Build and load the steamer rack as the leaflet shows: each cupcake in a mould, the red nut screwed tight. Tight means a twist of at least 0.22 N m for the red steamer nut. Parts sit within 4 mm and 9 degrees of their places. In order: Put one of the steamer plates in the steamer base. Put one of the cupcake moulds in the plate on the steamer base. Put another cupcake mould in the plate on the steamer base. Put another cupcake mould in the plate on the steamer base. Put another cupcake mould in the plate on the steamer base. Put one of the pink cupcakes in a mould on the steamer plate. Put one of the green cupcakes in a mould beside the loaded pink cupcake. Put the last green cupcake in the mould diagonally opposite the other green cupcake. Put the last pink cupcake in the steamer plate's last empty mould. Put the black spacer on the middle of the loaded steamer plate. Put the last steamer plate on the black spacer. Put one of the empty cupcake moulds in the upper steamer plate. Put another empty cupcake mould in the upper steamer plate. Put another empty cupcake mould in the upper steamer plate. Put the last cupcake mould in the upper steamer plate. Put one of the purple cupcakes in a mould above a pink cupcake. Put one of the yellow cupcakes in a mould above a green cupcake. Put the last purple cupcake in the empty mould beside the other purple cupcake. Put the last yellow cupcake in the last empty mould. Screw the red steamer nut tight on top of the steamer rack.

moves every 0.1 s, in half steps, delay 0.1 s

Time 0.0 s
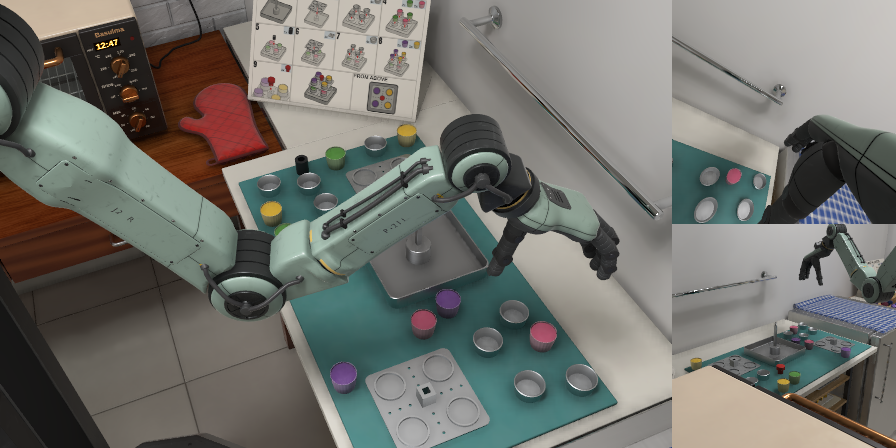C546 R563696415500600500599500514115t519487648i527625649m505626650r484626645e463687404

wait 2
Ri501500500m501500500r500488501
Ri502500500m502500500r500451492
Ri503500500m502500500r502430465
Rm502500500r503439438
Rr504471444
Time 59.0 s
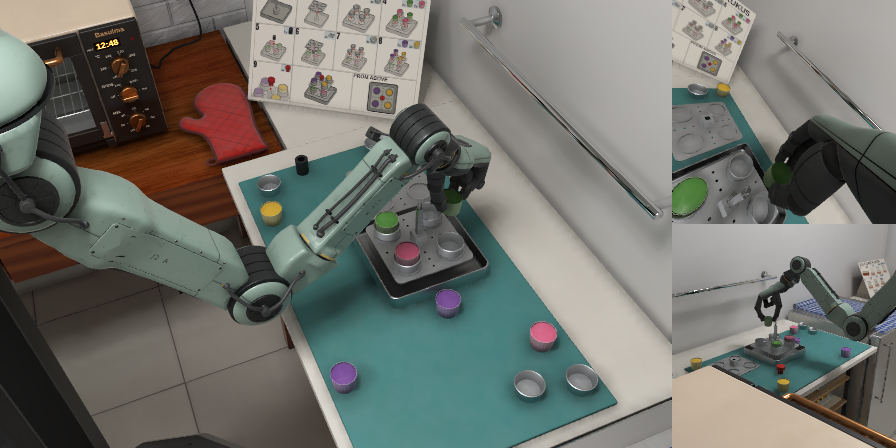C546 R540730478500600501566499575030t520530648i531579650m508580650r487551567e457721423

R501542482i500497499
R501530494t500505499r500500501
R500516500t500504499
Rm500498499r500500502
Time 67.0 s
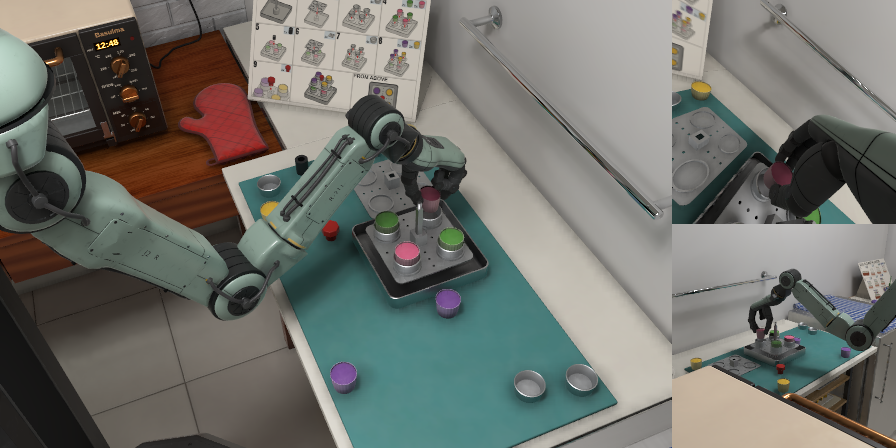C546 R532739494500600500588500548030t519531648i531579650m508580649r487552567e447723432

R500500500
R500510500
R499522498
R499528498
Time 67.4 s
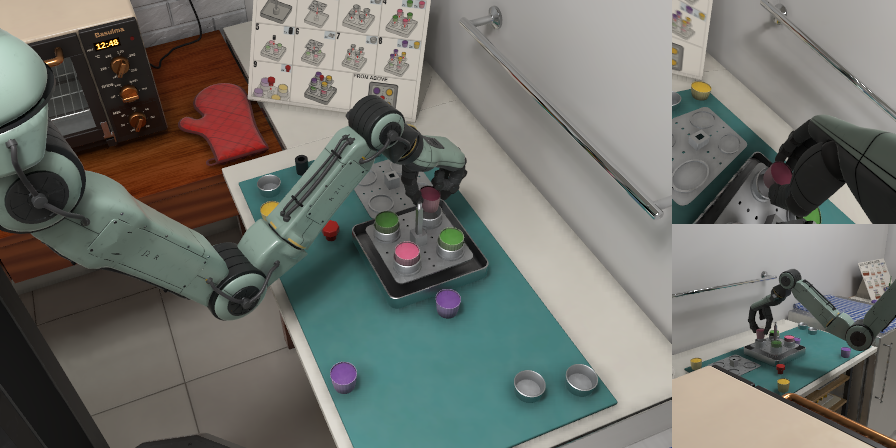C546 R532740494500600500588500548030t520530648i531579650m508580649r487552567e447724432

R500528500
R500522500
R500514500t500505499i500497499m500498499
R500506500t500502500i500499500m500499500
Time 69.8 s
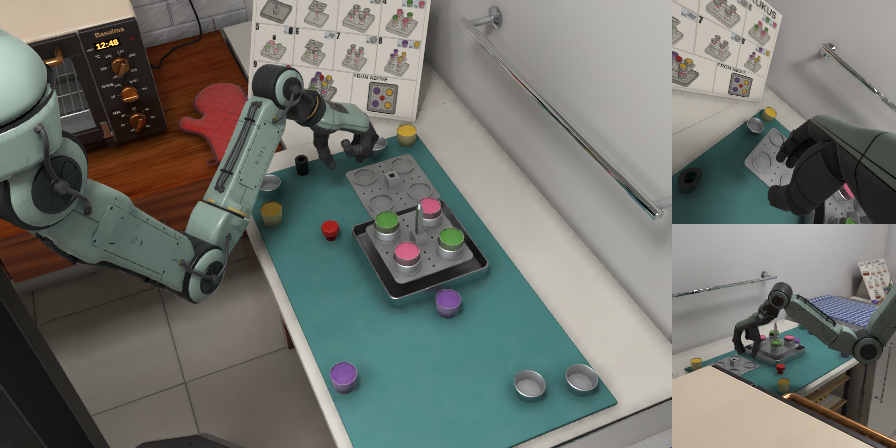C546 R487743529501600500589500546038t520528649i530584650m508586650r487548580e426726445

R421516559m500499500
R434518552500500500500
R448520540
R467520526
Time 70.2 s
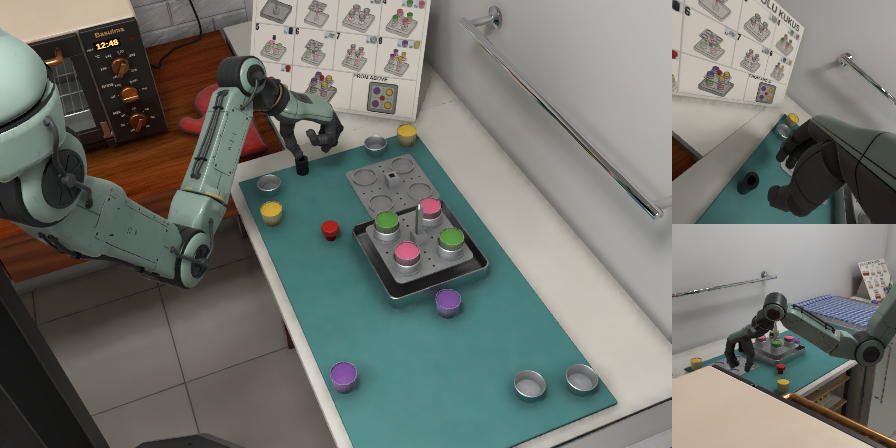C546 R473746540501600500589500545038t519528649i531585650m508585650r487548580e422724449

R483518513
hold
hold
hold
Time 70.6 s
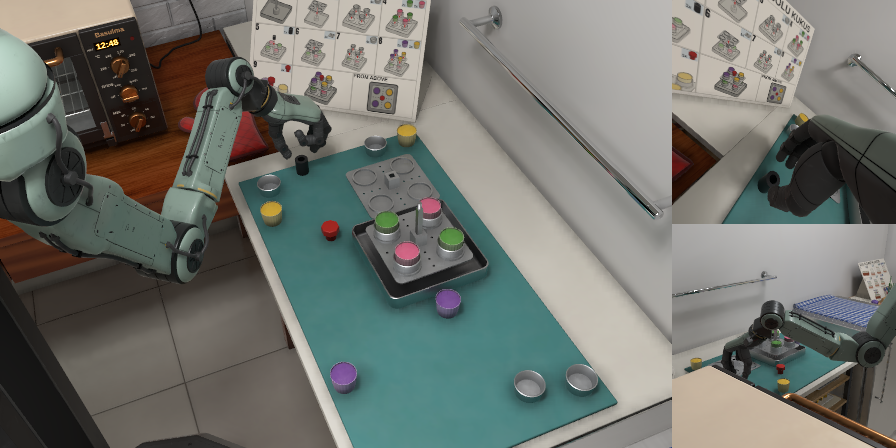C546 R468750544500600500589500545038t519528649i531585650m508585650r487548580e420724450

R500500500500502500500
R500504500
R500514500
R502528499
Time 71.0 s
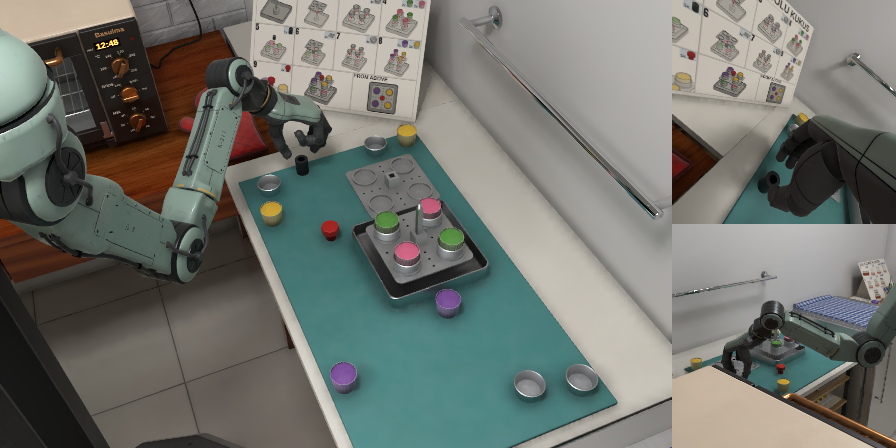C546 R468751544500600500590500544038t519528649i531585650m508585650r487548580e419724450

R502536499
R499538498
R500528500
R500518500
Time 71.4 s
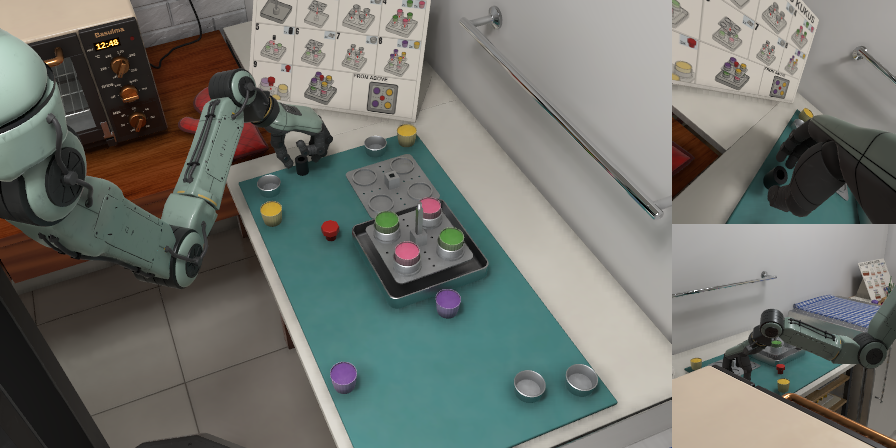C546 R468758544500600500590500544038t519528649i531585650m508585650r487548580e419725448

hold
hold
R500500500t500502500i500498500m500499500
Rt500505500i500495500m500495500
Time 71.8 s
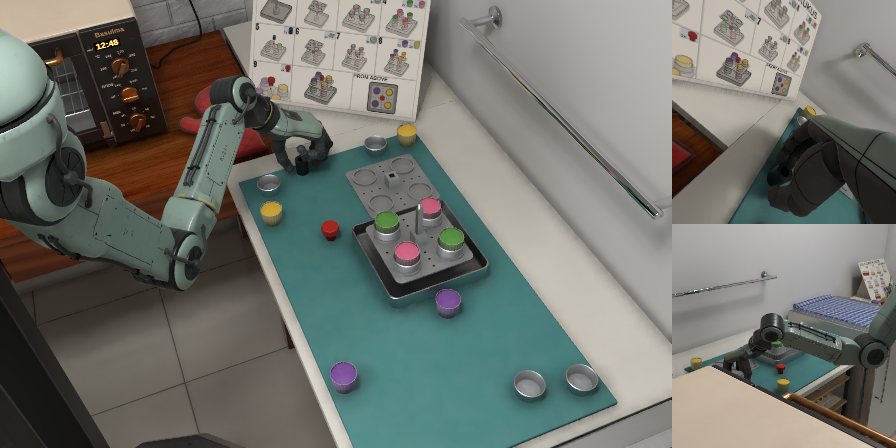C546 R468760544500600500590500544038t519528649i531584650m508585650r487548580e419726447

Ri500495500
Rt500505500i500495500m500495500
Rt500504500i500495500m500495500
Rt500504500i500495500m500495500
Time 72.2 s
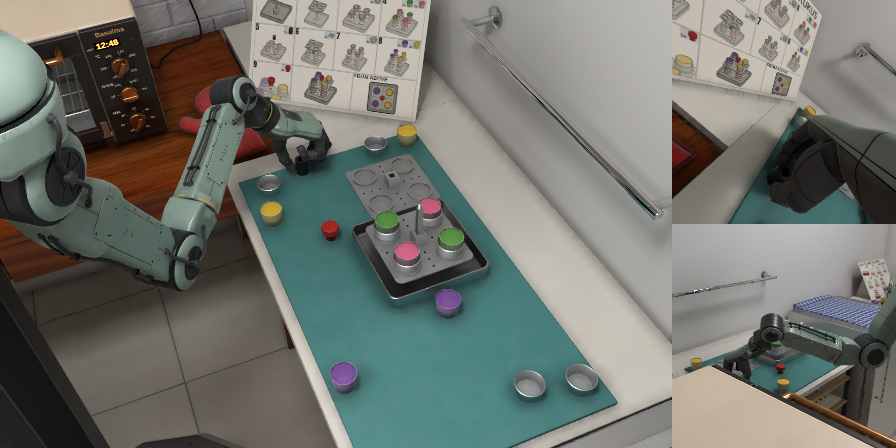C546 R468760544500600500590500544026t520534649i531578650m508578650r487548580e419726447

Rt500504500i500495500m500495500
Rt500499500i500494500m500499500
Rt500504499i500498499m500499499
Rt501511497i499496498m500496498r500500497
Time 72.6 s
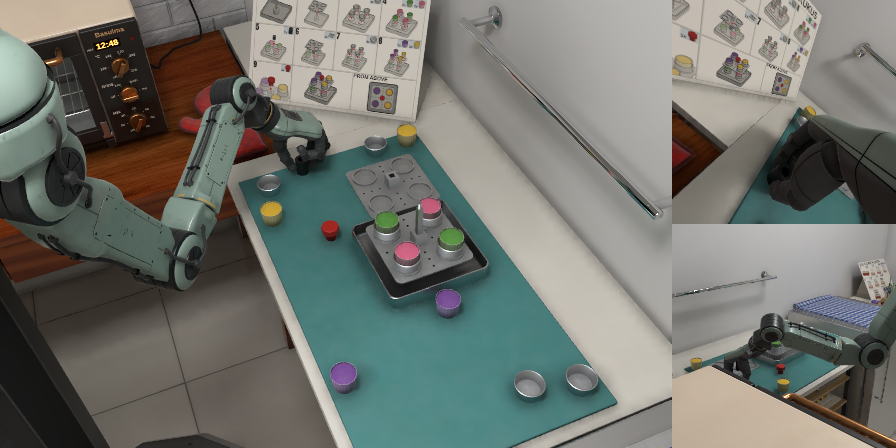C546 R468760544500600500590500544022t520534649i531574651m508576650r487548580e419726447

Rt502519494i499494497m499493497r500500496
Rt501514496i499495498m499494498
R500498500i499494499r500500496
R500488500t501511497i499494498
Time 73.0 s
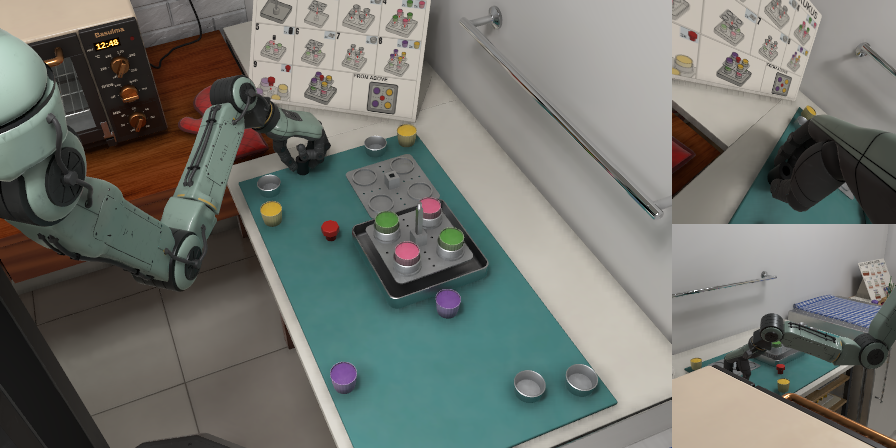C546 R468760544500600500590500544019t520537648i531574650m508576650r487548576e419726447

R502476496r500500497
R515464483t501512497i499493498m500493497r500501497
R531456468
R545452450r500501497
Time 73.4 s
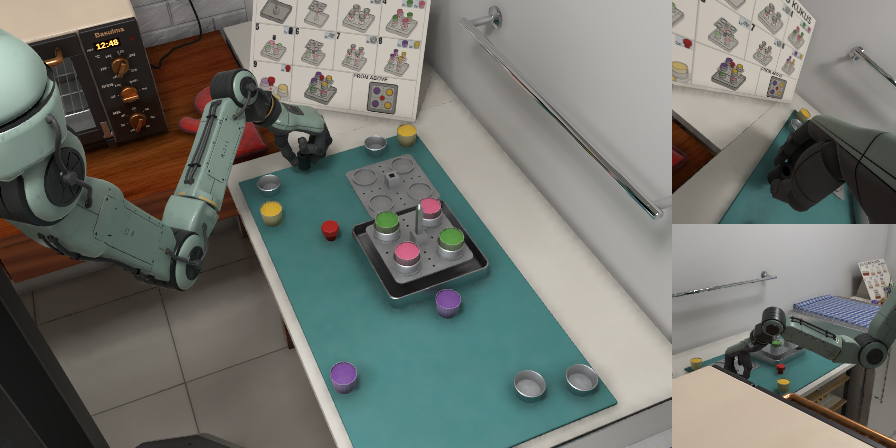C546 R471753541501600500590499544019t520537648i531574650m508575649r487549572e420726447

R556452439498502501500t501513496r500501497
R560452433t501515496m500493498r500501497
R561454432500502500500t502517495i498492497m500492497
R563454431500502500500t502518495m500491497r500501498
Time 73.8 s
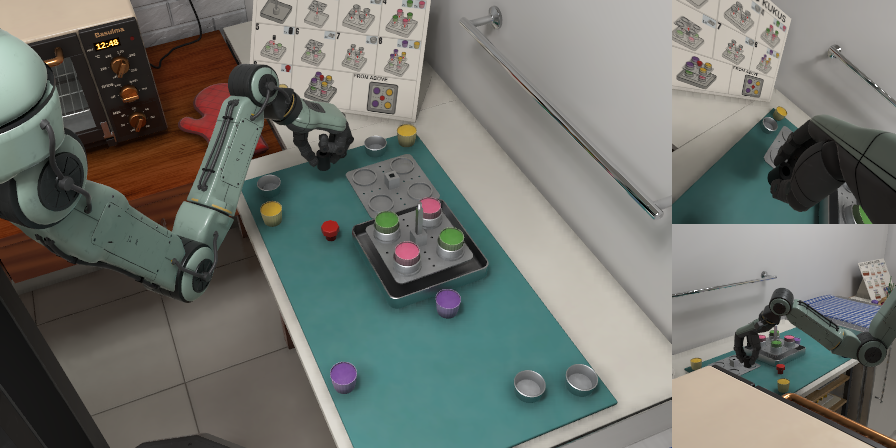C546 R482743528500600500590500543019t519537648i531574650m508576650r487550569e424727443

R564454430498502501500i498491497m500490496
R566456431497504500500
R564456433
R561454432500502500500
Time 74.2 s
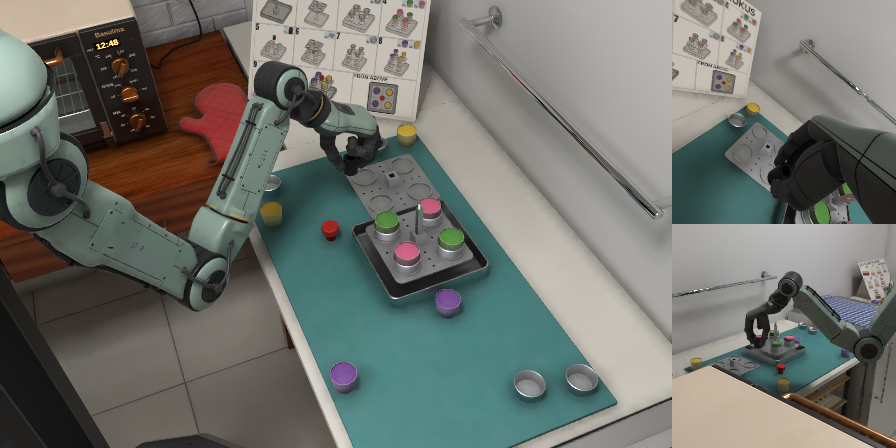C546 R496733512500600500591500541018t519537648i530574649m509575649r487551567e430727439

R563454431500502500500
R563456431
R563456431497502500500
R564458430
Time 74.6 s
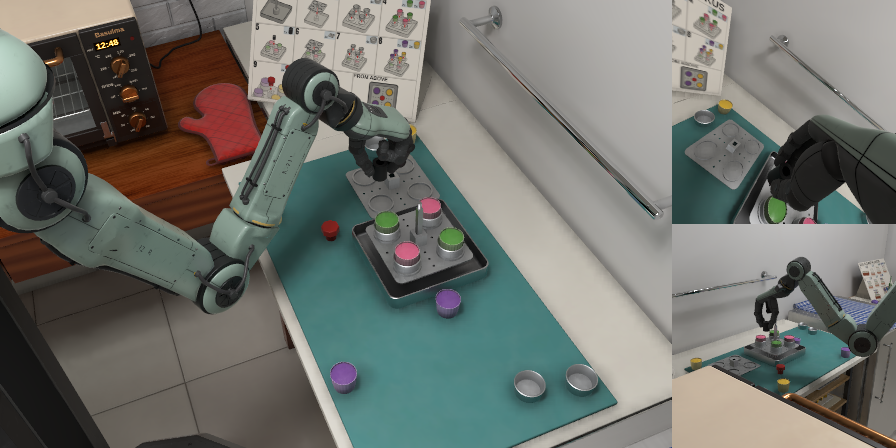C546 R510723497500600500591500541018t519537648i530574649m509575649r487551567e439725437

R564464433500502500500
R556484441500504500500
R543502451
R525514470
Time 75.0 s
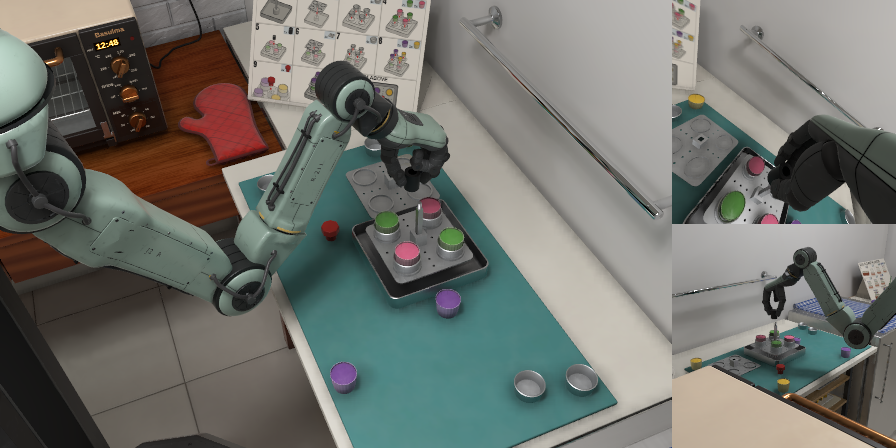C546 R524718481500600500592500539018t519537648i530574649m509575649r487551567e449722432

R511520489
R503514498
hold
hold
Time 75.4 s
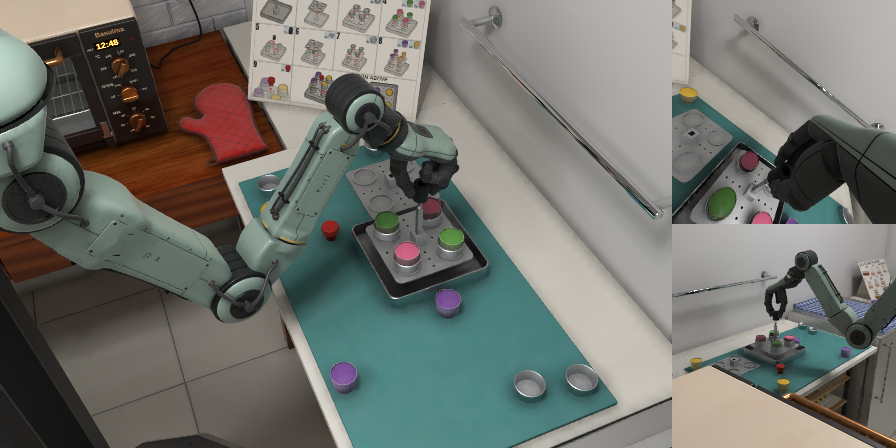C546 R526720480500600500592500539018t519537648i530574649m509575649r487551567e449723430

R497506500
R497514500
R498520501
R500524500
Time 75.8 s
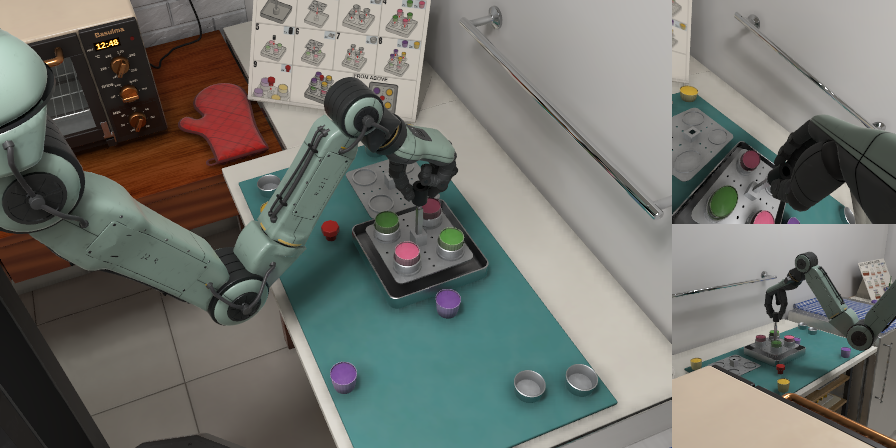C546 R525723480500600500592500539018t519537648i530574649m509575649r487551567e447724429

R500526500
R500526500
R500530500
R500534500
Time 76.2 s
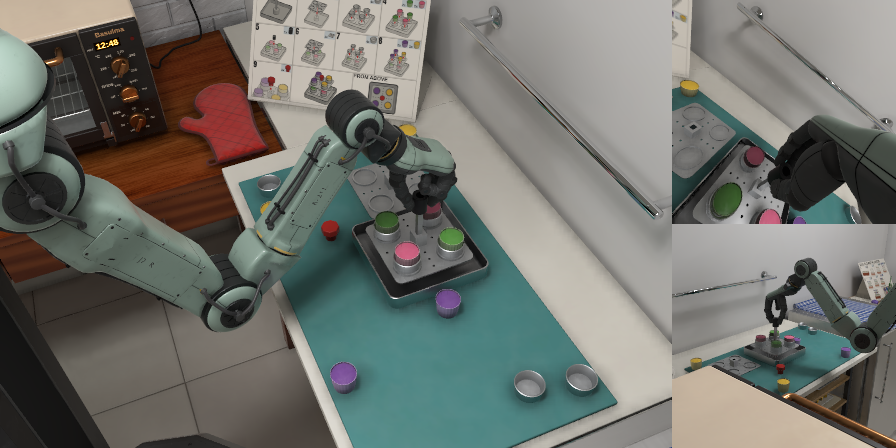C546 R526729480500600500592500539018t519537648i530574649m509575649r487551567e444726427

R500538500
R500538500
R499536498
R499534498
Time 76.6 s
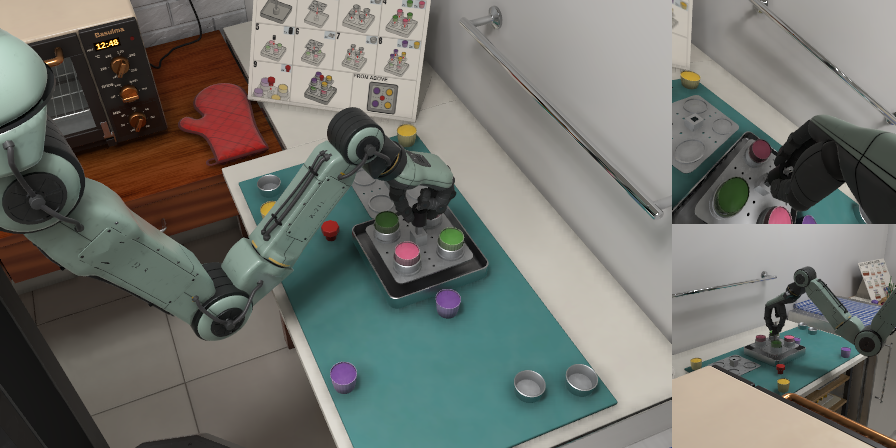C546 R526737480500600500592500539018t519537648i530574649m509575649r487551567e441728426

R500526500
R500518500
R500510500
R500506500
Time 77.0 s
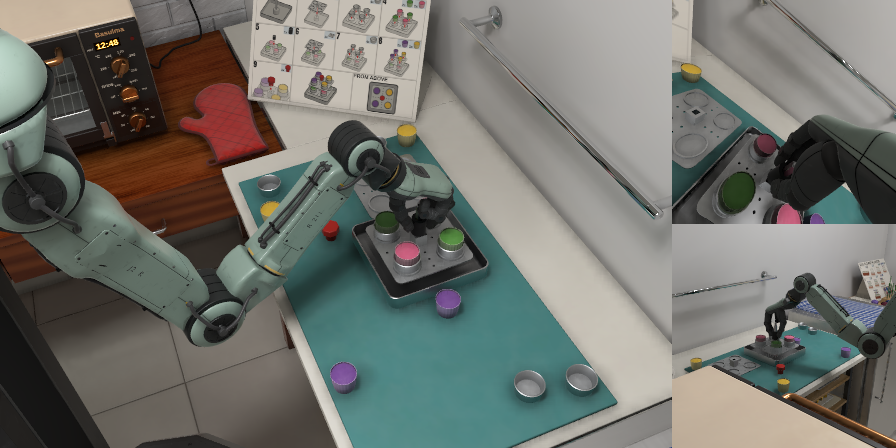C546 R526742480500600500592500539018t519537648i530574649m509575649r487551567e438729424

hold
hold
R500498500t502514496i499494498m499492497
Rt501505499i500498499m500497499
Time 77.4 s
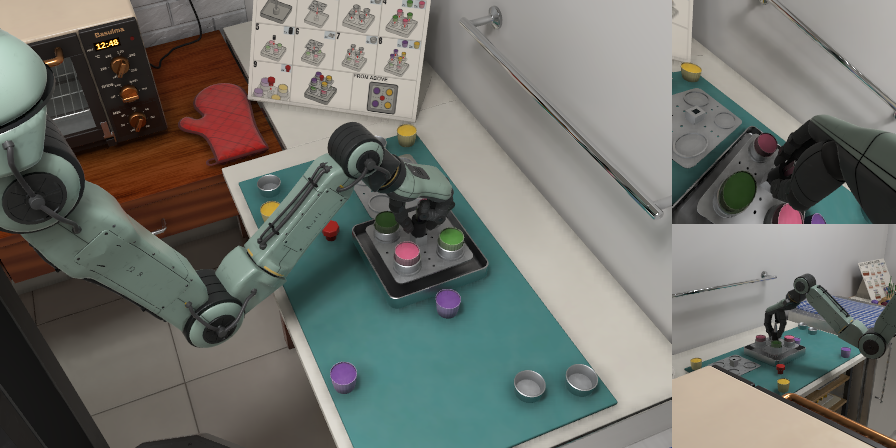C546 R526743480500600500592500539018t519537648i530574649m509575649r487551567e438729424

Rt500499500i500501500m500501500
R500496500
R500488500t500499500i500501500m500501500
R498480501i500501500m500501500
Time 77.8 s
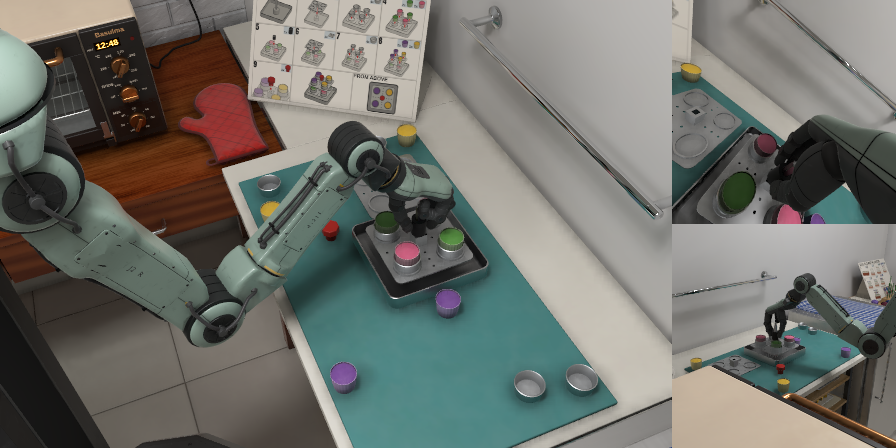C546 R526741480500600500592500539022t520535649i531575650m508577650r487551567e438729424

R498468514t500498500i500503500m500503500
R495460532i500502500m500502500r500500501
R487474558t500496500i500505500m500504500r500499502
R483492582t500495500i500505500m500505500r500498506
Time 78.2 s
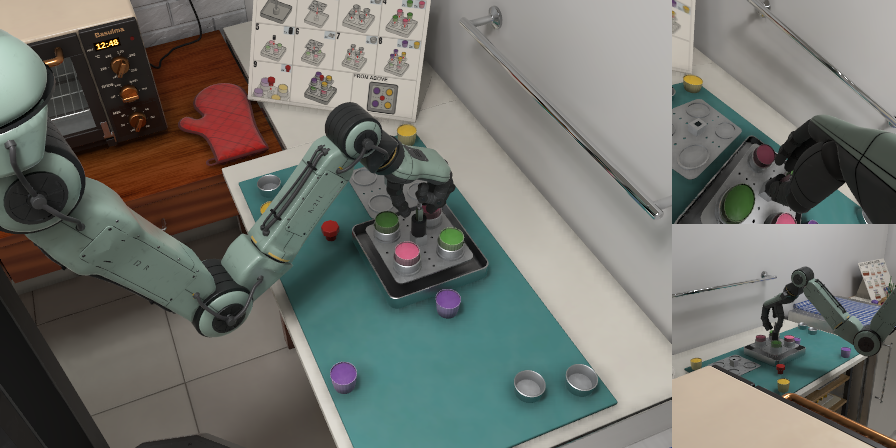C546 R525735485500600500592500538026t519533649i531578650m508579650r487551567e441727427

R481506593500502500500i500505500m500504500r500499506
R479514597r500499507
R479518597r500499507
R481520593
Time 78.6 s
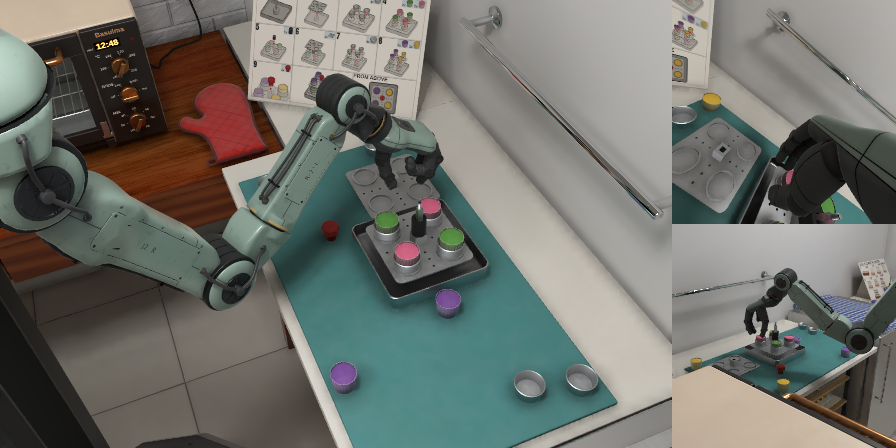C546 R520737509500600499593501538036t519529649i531583650m509584650r487549576e442723440

R481528590502502499500
R482534585r500500501
R486540567r500500501
R490542546
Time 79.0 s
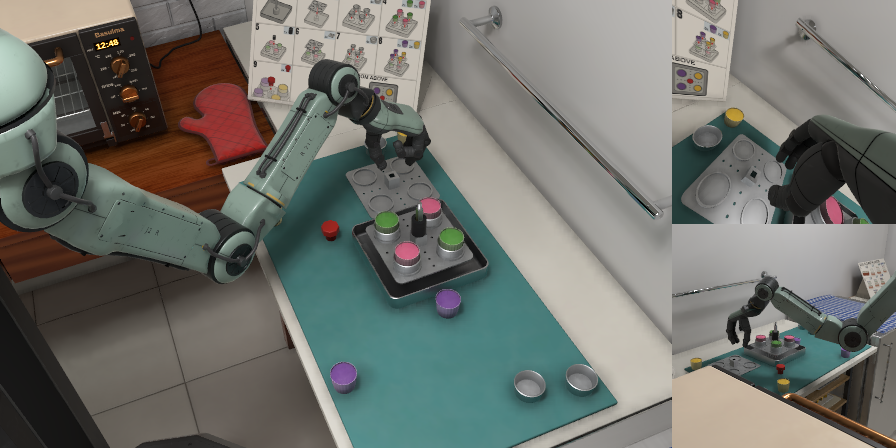C546 R517743525500600499593501537036t519529649i531583650m509584650r487548579e441719447

R496534524
R499524508
R500514500
hold
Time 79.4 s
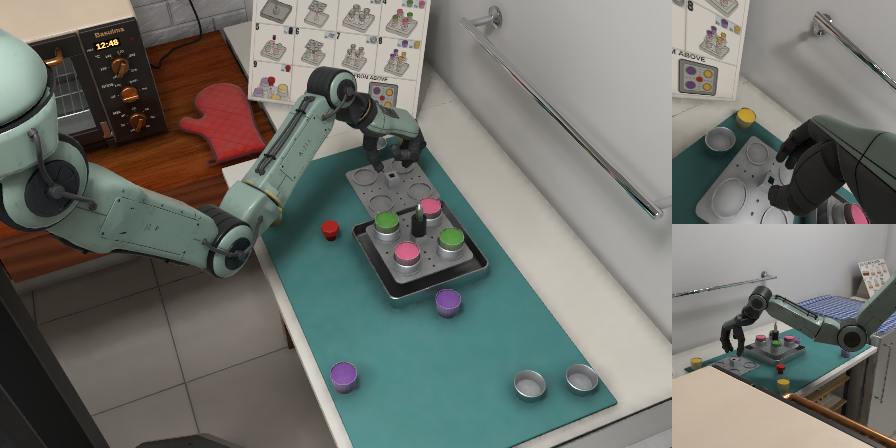C546 R516750530500600500593500537036t519529649i531583650m509584650r487548580e440719449

hold
R500514500
R500530500
R500538500
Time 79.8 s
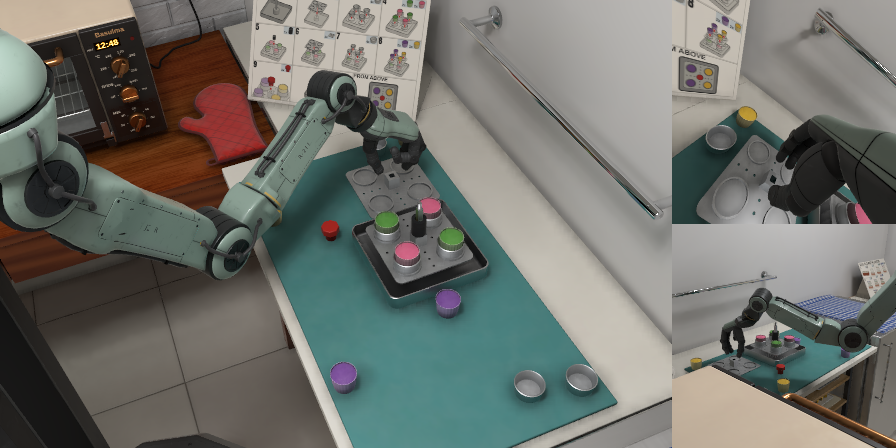C546 R516754530500600500593500537036t519529649i531583650m509584650r487548580e440719449

R500538497
R500528497
R500518500
hold
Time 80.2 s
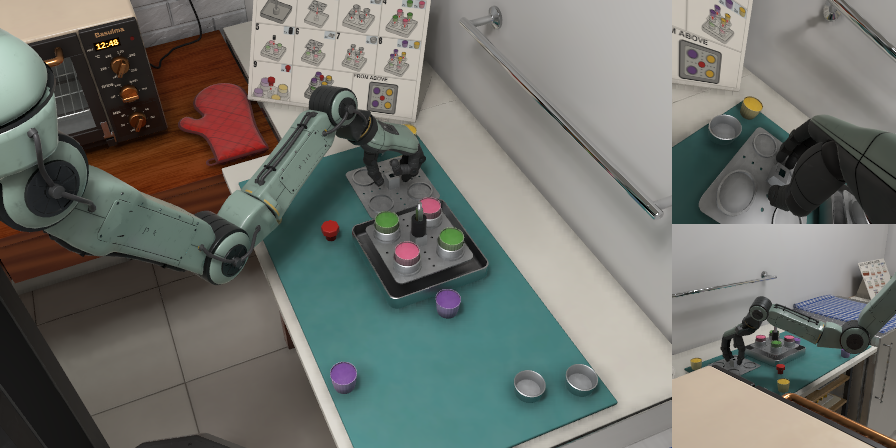C546 R516760530500600500593500537036t519529649i531583650m509584650r487548580e439720447

hold
Rt500502500m500498500
Rt500505500i500496500m500495500
hold
Rt500504500i500496500m500495500
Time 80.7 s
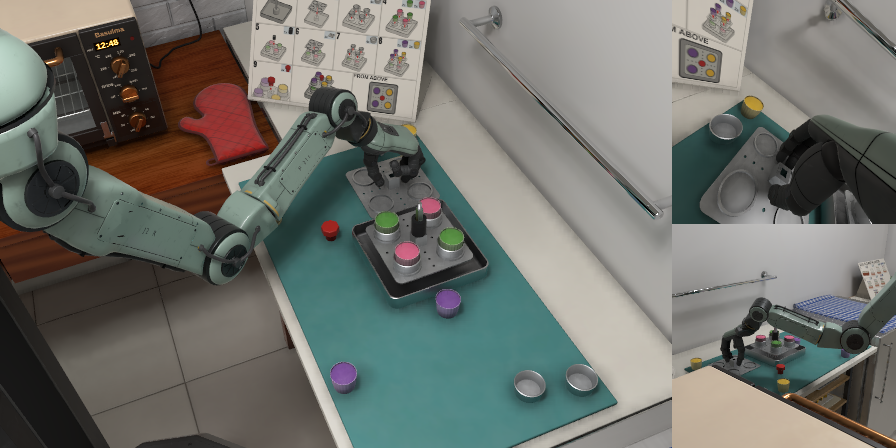C546 R516760530500600500593500537033t520530649i531583650m509582650r487548580e439720447

Rt500504500i500496500m500495500
Rt500504500i500496500m500495500
Rt500504500i500496500m499500500
Rt500499500i500496500
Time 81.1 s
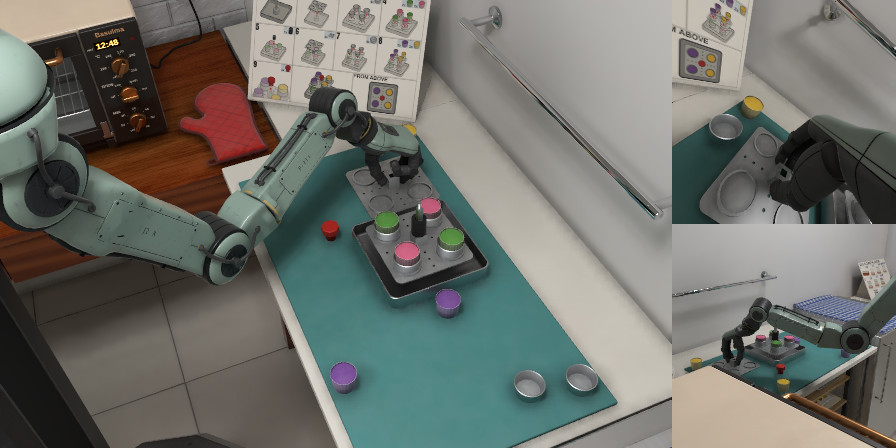C546 R516760530500600500593500537022t520536649i531577650m508576650r487548580e439720447

Rt500505498i500498499m500496498r500500499
Rt501516496i499494498m500490497r500500497
Rt502526491i498489496m500486495r500500496
Rt503527491i498488496m499487495
Ri498488496m499486494r500500497
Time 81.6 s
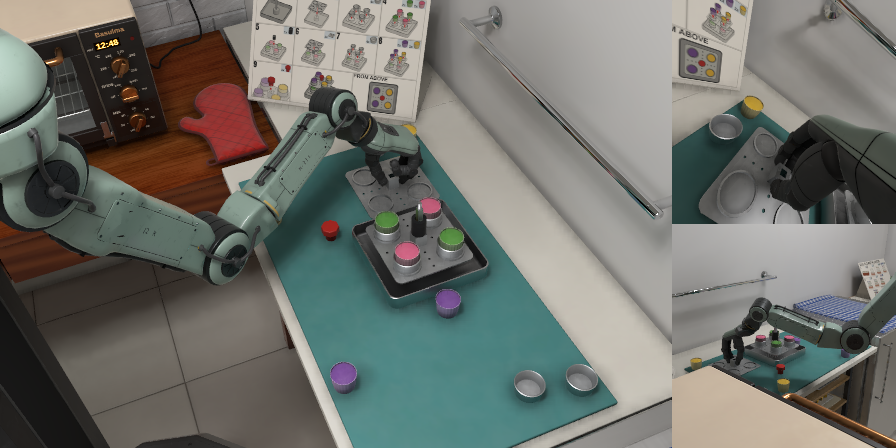C546 R516760530500600500593500537019t520538648i531575649m509575650r487548577e439720447

Rr500500497
Rr500500497
Rr500500497
Rr500501497
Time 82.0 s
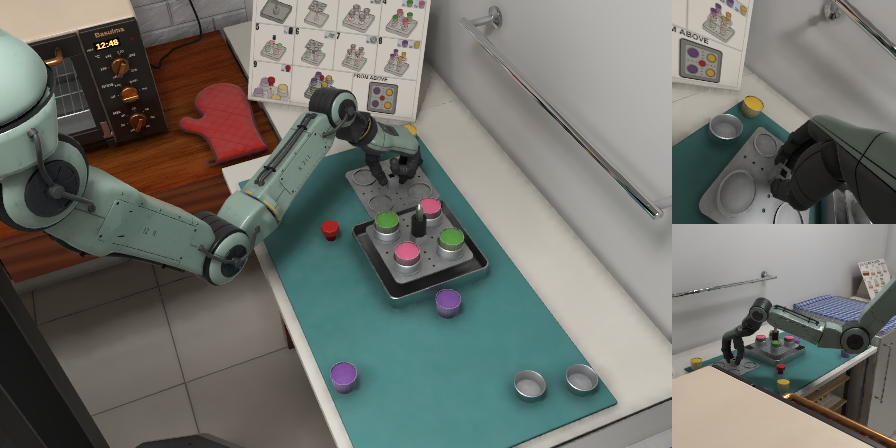C546 R516760530500600500593500537018t520538648i530575649m508575650r487549573e439720447

R500498500
R500490500r500501497
R500476500
R500456500
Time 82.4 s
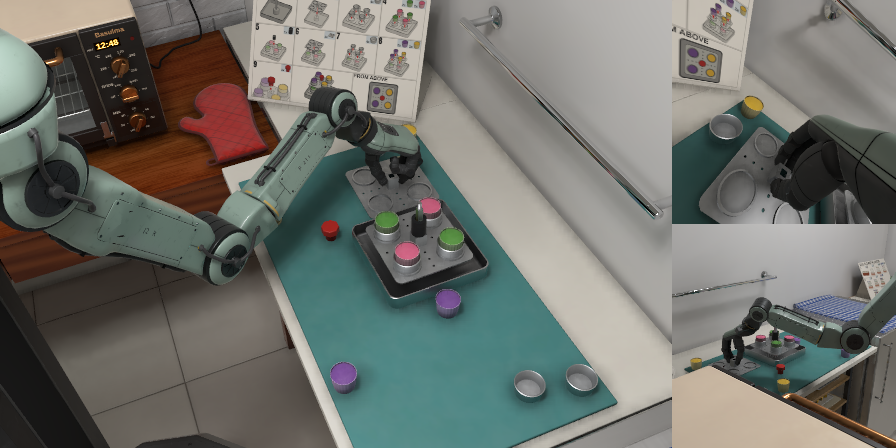C546 R516760530500600500593500537018t520538648i530575649m508575650r487550570e439720447

R500436500r500502498
R502418499
R500408497
R503402490
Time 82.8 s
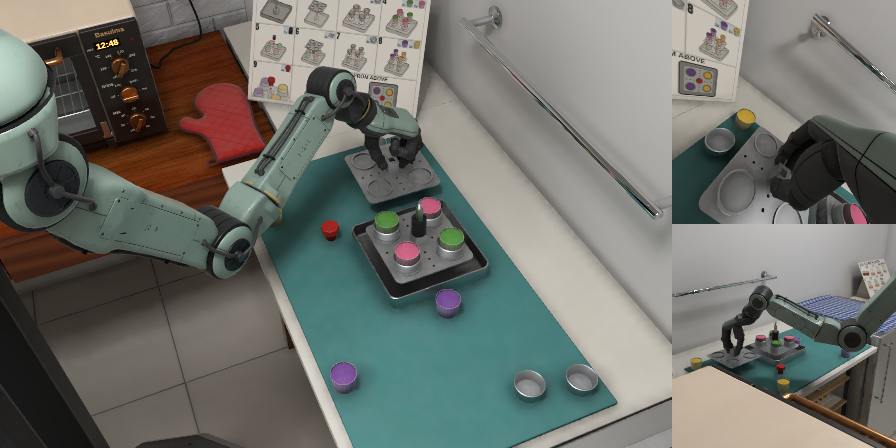C546 R516747530500600500593500537018t520538648i530575649m508575650r487551567e441718450

R504404479
R509412460498498501500
R513426439
R519446420
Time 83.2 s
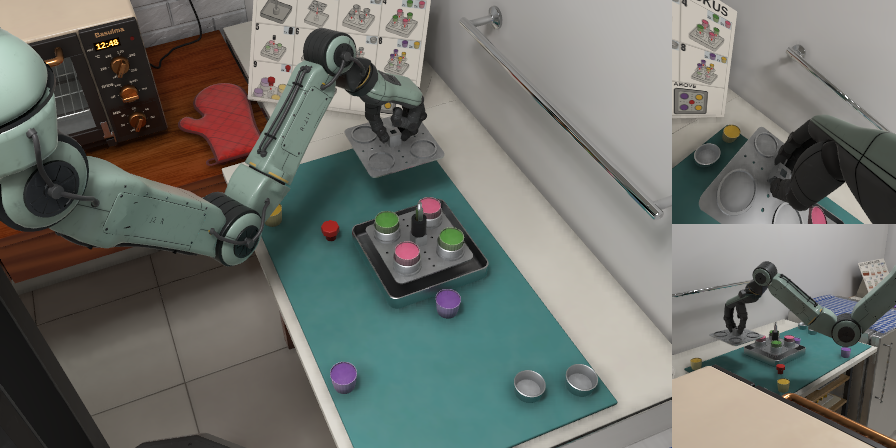C546 R517726525501600500593499537018t520538648i530575649m508575650r487552567e445715452

R520466408500498503500
R521482403500496503500
R520492401
R520498401500498500500
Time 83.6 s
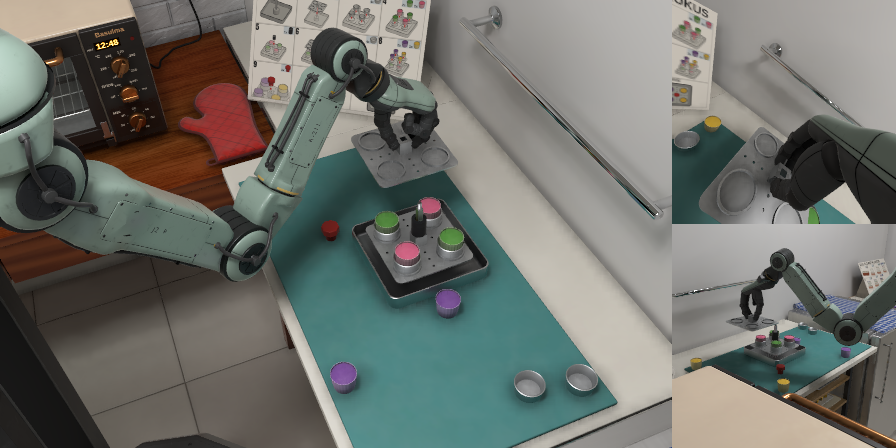C546 R521718506500600501592500539018t520538648i530575649m508575650r487552567e449717445

R520500406
R517504418497498500500
R514508436
R509512460
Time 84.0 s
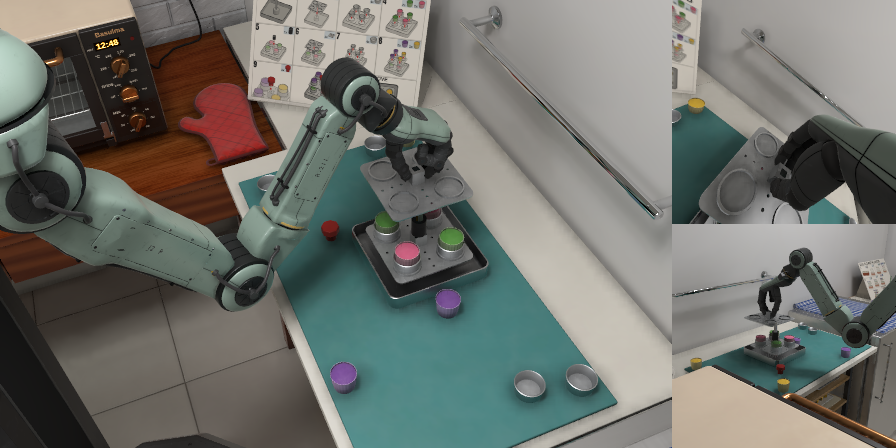C546 R525718486500600501591499540018t520538648i530575649m508575650r487552567e449722434

R504512479
R501508492
hold
hold
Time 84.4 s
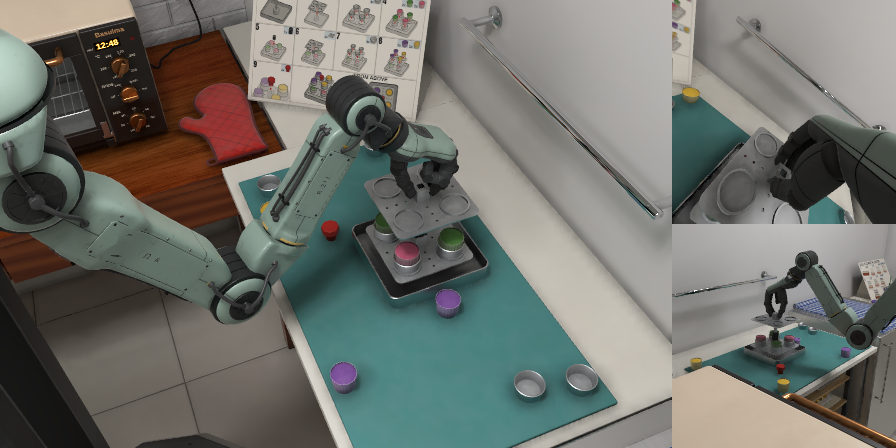C546 R526721480500600500591500541018t520538648i530575649m508575650r487552567e448723430

R500506500500496500500
R500512500500494500500
R500518500
R500520500
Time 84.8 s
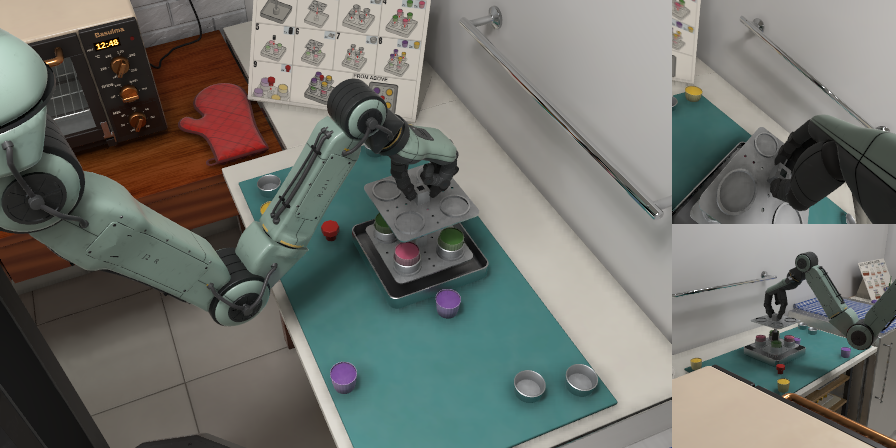C546 R526722480500600500590500543018t520538648i530575649m508575650r487552567e448724429

R500524500
R499526498
R499526498
R500528500
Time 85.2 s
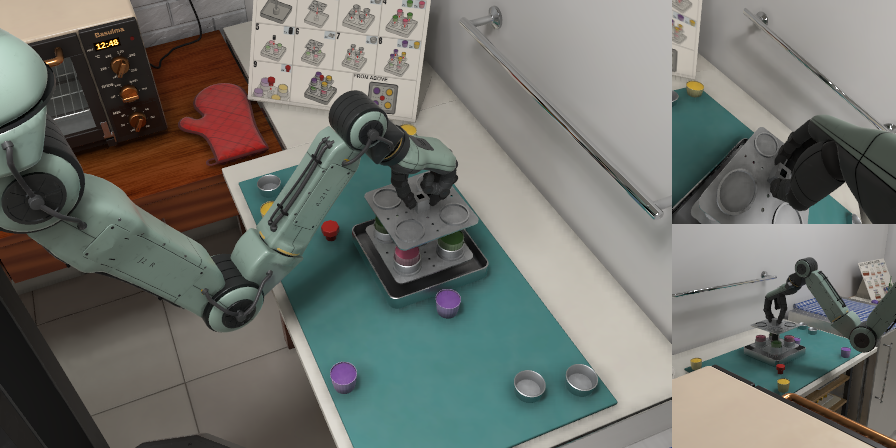C546 R526729480500600500590500543018t520538648i530575649m508575650r487552567e444726427

R500524500
R500514500t501526490
R500506500
R500504500
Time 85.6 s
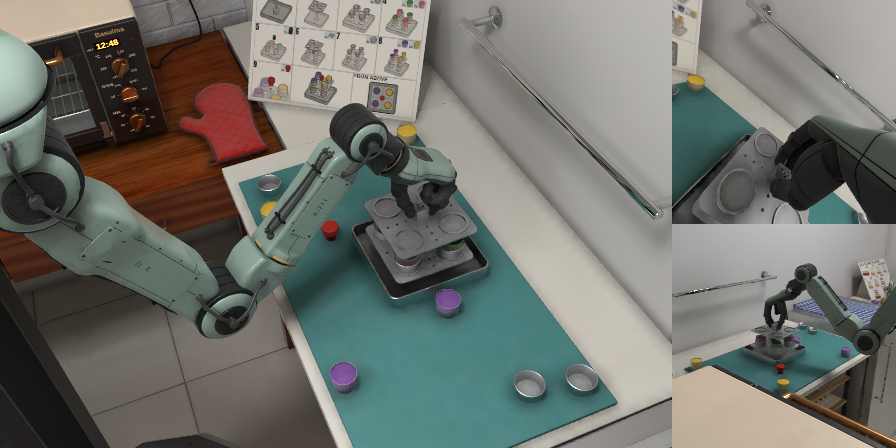C546 R526733480500600500590500543018t520538648i530575649m508574650r487552567e442727426

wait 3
Rt501514496i500494498m499493497
R500498500t500499500i500499500m500499500
Ri500501500m500501500
R500496500
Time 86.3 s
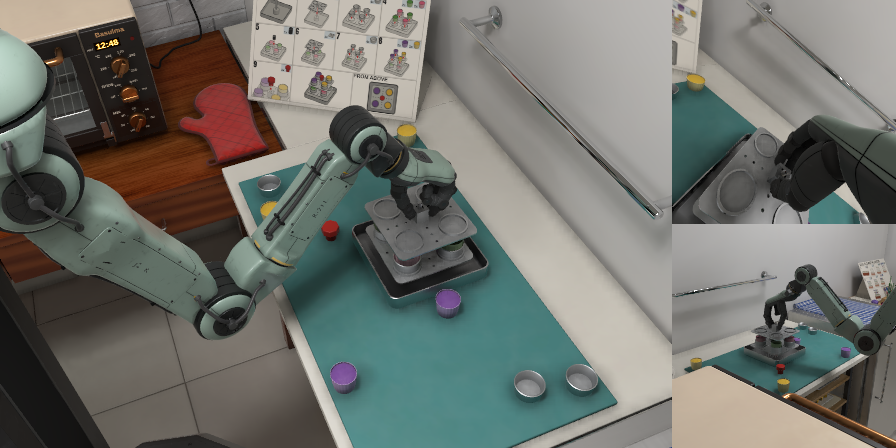C546 R526734480500600500590500543020t520536648i531575649m508575650r487552567e442727426

R500488500t500501500i500501500m500501500
R500476503t500500499i500501500m500501500
R495468519500494500500t500496500i500505500m500505500r500500501
R491466540500488500500t500498500i500502500m500503500r500499503
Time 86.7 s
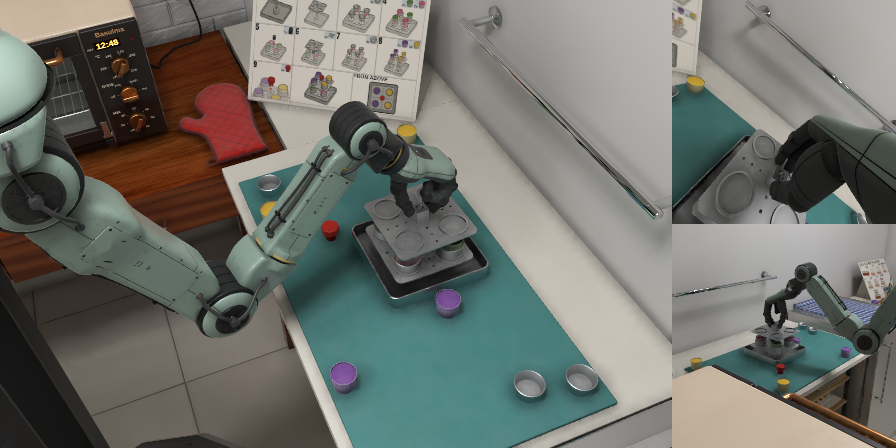C546 R526731480500600500590500543023t520535648i531577650m508576650r487552567e444727427

R483486569500482503500t500495500i500505500m500505499r500497507
R479506590501476502500t500494500i500507500m500506499r500497508
R476522597500474500500t500491500i500511500m500509500r500498508
R475528598500474500500t500489501i500511501m500511501
